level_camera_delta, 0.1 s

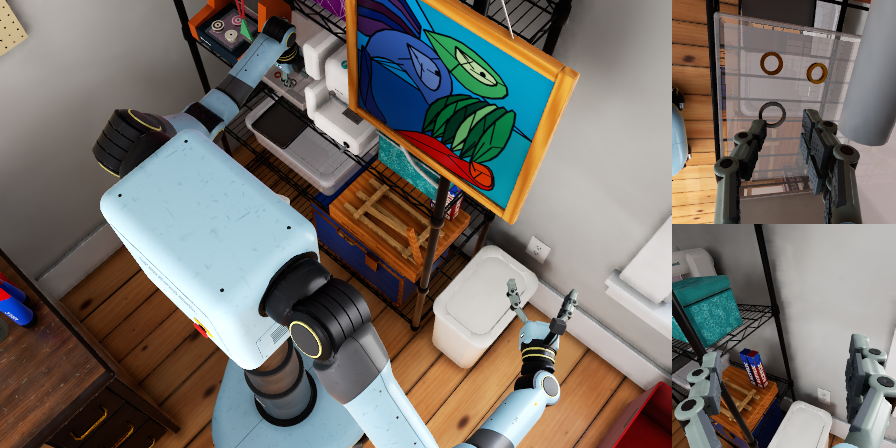R 382 1318 528, 19 10 98, 97 12 -21, 104. L -167 1423 1197, 8 98 21, 61 -21 76, 35. Camera 2333, -4 89 46, 100 4 0

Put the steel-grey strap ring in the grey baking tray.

R500500500 L498499500497502504500
